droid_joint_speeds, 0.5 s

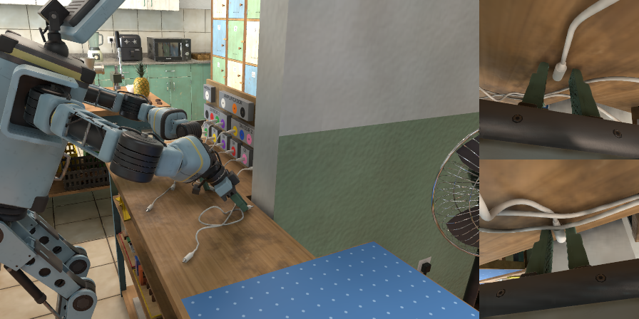R joints 95 65 -93 108 34 -61 82, 566 -398 19, 60 -21 -77, 34 94 0, 17. L joints 95 -8 -88 61 73 -49 -4, 533 -213 16, 17 -55 -82, 95 30 0, 28. Torso joints 423. Base. Camera 51 -1337 568, 44 83 -35, 89 -46 3

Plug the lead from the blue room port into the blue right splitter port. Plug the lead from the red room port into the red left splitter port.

[0.00, 0.01, 0.00, 0.00, 0.00, 0.02, -0.01, 0.93, 0.00, 0.00, 0.00, 0.00, -0.01, 0.00, 0.03, 1.00, 0.000, 0.000, 0.000, 0.000]
